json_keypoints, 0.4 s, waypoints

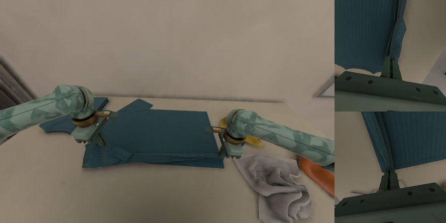R 449 -198 876, -1 1 -100, 100 5 -1, 3. L 398 304 955, 0 -1 -100, -100 -4 0, 3. Base. Head 7 40. Camera 168 10 1341, 76 9 -64, 12 -99 0
{"right": {"points": [450.0, -198.6, 996.1, 437.7, -198.1, 876.2, 460.8, -197.0, 876.0]}, "left": {"points": [398.1, 304.2, 1075.4, 386.0, 303.0, 955.5, 409.3, 304.0, 955.4]}, "base": [0.0, 0.0, 0.000], "head": [0.122, 0.699]}

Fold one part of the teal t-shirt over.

{"right": {"points": [470.5, -197.2, 989.5, 451.5, -197.6, 870.6, 471.9, -196.6, 869.1]}, "left": {"points": [454.2, 306.5, 1060.9, 435.7, 305.3, 941.9, 456.2, 306.2, 940.5]}, "head": [0.125, 0.699]}
